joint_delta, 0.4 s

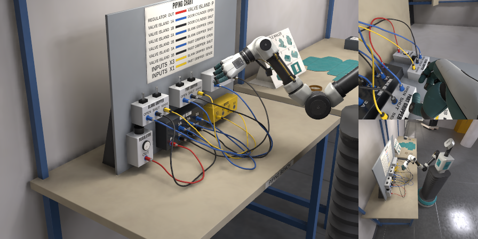R joints 40 -12 100 15 -88 -88, 639 -106 309, 75 -18 -64, 20 98 -5, 13, tips 18 27 107, 17 66 108, 6 43 74, -10 41 66, -21 39 59. Torso joints 415. Base. Camera 149 1696 963, 31 -86 -40, -94 -34 -1

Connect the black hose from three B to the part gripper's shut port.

R496486527486473503501t500500500i500500500m500500500r500500500l500500500 B500500500
